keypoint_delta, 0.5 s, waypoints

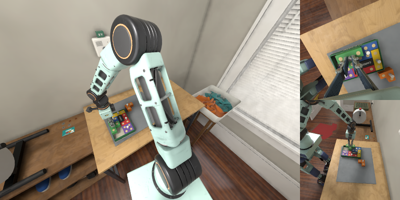R -259 600 366, -1 100 0, -45 0 89, 14. Base. Camera 703, 0 71 70, 100 0 0

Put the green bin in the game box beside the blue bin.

R501507505493500513505500487 B500500500
